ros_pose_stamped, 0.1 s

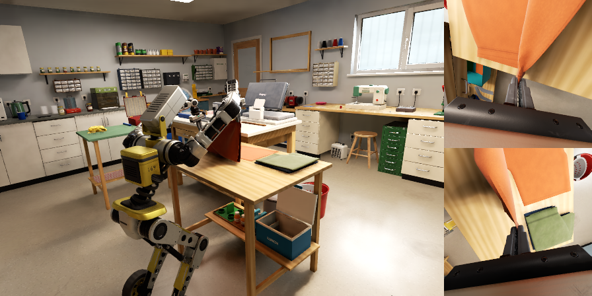R 498 -214 282, 17 -4 -98, 94 -29 17, 3. L 621 209 165, 23 -5 -97, -94 23 -24, 4. Base. Camera -783 -1074 549, 76 59 -27, 60 -80 -5
right_pose: {position: {x: 0.4978, y: -0.2137, z: 0.2823}, orientation: {x: 0.800, y: 0.594, z: 0.055, w: 0.068}}
right_gripper: {position: 0.0026}
left_pose: {position: {x: 0.6211, y: 0.2091, z: 0.1650}, orientation: {x: -0.614, y: 0.780, z: -0.094, w: 0.075}}
left_gripper: {position: 0.0044}
base: {forward: 0.0000, left: 0.0000, turn_left: 0.000}

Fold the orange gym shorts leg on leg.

right_pose: {position: {x: 0.4958, y: -0.2138, z: 0.2830}, orientation: {x: 0.800, y: 0.594, z: 0.055, w: 0.068}}
right_gripper: {position: 0.0000}
left_pose: {position: {x: 0.6191, y: 0.2090, z: 0.1656}, orientation: {x: -0.613, y: 0.781, z: -0.094, w: 0.075}}
left_gripper: {position: 0.0000}
base: {forward: 0.0015, left: 0.0000, turn_left: 0.000}
